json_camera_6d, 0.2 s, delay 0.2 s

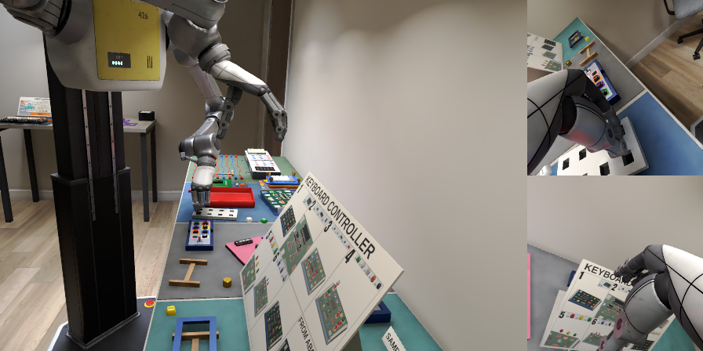R -27 -87 733, 0 96 28, 99 4 -15, 104, tips 9 -10 133, 25 112 135, 7 113 135, -11 113 131. L -217 116 1178, -6 97 23, -4 -24 97, 0, tips 18 -43 123, 19 -57 124, 7 -47 76, -11 -43 67. Base. Camera 480, 6 -96 -28
{"right": {"position": [-0.027, -0.087, 0.733], "rotation": [0.157, -0.273, 0.949, 0.988, 0.041, -0.151], "gripper": 0.104, "thumb": [0.009, -0.010, 0.133], "index": [0.025, 0.112, 0.135], "middle": [0.007, 0.113, 0.135], "ring": [-0.011, 0.113, 0.131]}, "left": {"position": [-0.217, 0.116, 1.178], "rotation": [-0.998, -0.046, -0.053, -0.041, -0.237, 0.971], "gripper": 0.000, "thumb": [0.018, -0.043, 0.123], "index": [0.019, -0.057, 0.124], "middle": [0.007, -0.047, 0.076], "ring": [-0.011, -0.043, 0.067]}, "base": [0.000, 0.000, 0.000]}

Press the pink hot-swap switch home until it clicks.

{"right": {"position": [-0.027, -0.087, 0.733], "rotation": [0.157, -0.273, 0.949, 0.988, 0.041, -0.151], "gripper": 0.104, "thumb": [0.009, -0.010, 0.133], "index": [0.025, 0.112, 0.135], "middle": [0.007, 0.113, 0.135], "ring": [-0.011, 0.113, 0.131]}, "left": {"position": [-0.215, 0.096, 1.169], "rotation": [-0.998, -0.048, -0.031, -0.019, -0.234, 0.972], "gripper": 0.000, "thumb": [0.019, -0.049, 0.120], "index": [0.020, -0.052, 0.121], "middle": [0.007, -0.047, 0.071], "ring": [-0.011, -0.044, 0.063]}, "base": [0.000, 0.000, 0.000]}
